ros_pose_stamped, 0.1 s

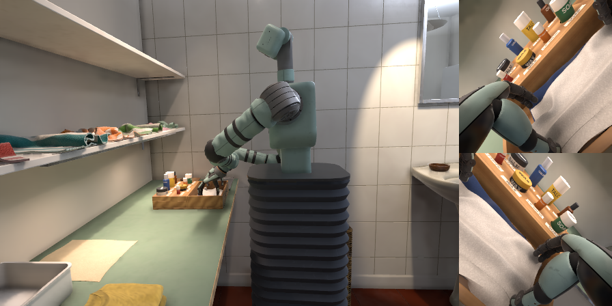R 378 -344 59, -1 0 -100, 100 5 -1, 65, tips 13 0 105, 17 78 105, 3 77 106. L 370 -157 52, 5 0 -100, -100 -5 -5, 68, tips 13 1 104, 18 -80 105, 4 -80 105. Base. Camera 70 1153 438, 14 -98 -14, -99 -14 -4
right_pose: {position: {x: 0.3783, y: -0.3439, z: 0.0586}, orientation: {x: -0.688, y: -0.726, z: 0.003, w: 0.004}}
right_gripper: {position: 0.0650}
right_thumb: {thumb_x: 0.0129, thumb_y: 0.0001, thumb_z: 0.1046}
right_index: {index_x: 0.0175, index_y: 0.0783, index_z: 0.1052}
right_middle: {middle_x: 0.0031, middle_y: 0.0772, middle_z: 0.1055}
left_pose: {position: {x: 0.3699, y: -0.1574, z: 0.0525}, orientation: {x: -0.724, y: 0.689, z: -0.018, w: 0.017}}
left_gripper: {position: 0.0681}
left_thumb: {thumb_x: 0.0128, thumb_y: 0.0010, thumb_z: 0.1045}
left_index: {index_x: 0.0178, index_y: -0.0798, index_z: 0.1054}
left_middle: {middle_x: 0.0035, middle_y: -0.0796, middle_z: 0.1054}
base: {forward: 0.0000, left: 0.0000, turn_left: 0.000}

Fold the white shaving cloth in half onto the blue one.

right_pose: {position: {x: 0.3767, y: -0.3437, z: 0.0587}, orientation: {x: -0.688, y: -0.725, z: 0.016, w: 0.013}}
right_gripper: {position: 0.0574}
right_thumb: {thumb_x: 0.0129, thumb_y: 0.0046, thumb_z: 0.1046}
right_index: {index_x: 0.0175, index_y: 0.0737, index_z: 0.1053}
right_middle: {middle_x: 0.0031, middle_y: 0.0732, middle_z: 0.1055}
left_pose: {position: {x: 0.3696, y: -0.1568, z: 0.0570}, orientation: {x: -0.724, y: 0.689, z: -0.018, w: 0.017}}
left_gripper: {position: 0.0683}
left_thumb: {thumb_x: 0.0128, thumb_y: 0.0011, thumb_z: 0.1045}
left_index: {index_x: 0.0177, index_y: -0.0798, index_z: 0.1054}
left_middle: {middle_x: 0.0036, middle_y: -0.0798, middle_z: 0.1054}
